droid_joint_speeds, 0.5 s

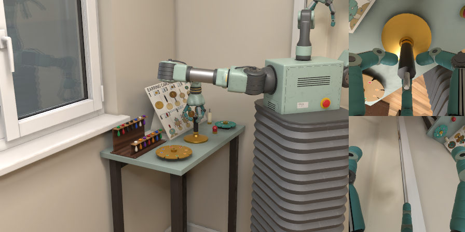R joints 3 146 74 101 -79 131 154, 206 -160 616, 42 0 -91, 65 70 30, 142, tips 0 -82 147, 71 41 147, -71 41 147. L joints 102 64 -114 114 -117 91 -36, 425 348 100, 0 -1 -100, 52 -85 0, 32, tips 0 24 132, 21 -12 132, -21 -12 132. Torso joints 392. Base. Camera -1546 959 729, 93 -24 -28, -25 -97 -2

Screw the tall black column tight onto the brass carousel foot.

[0.00, 0.00, 0.01, 0.01, 0.01, -0.01, 0.02, 0.00, 0.000, 0.000, 0.000, 0.000, 0.000, 0.000, 0.000, 0.000, 0.000, -0.20, 0.03, 0.25, 0.01, -0.11, 0.13, 2.03, 0.78, 0.000, 0.000, 0.000, 0.000, 0.000, 0.000, 0.000, 0.000, 0.000, 0.003, 0.000, 0.000, 0.000]
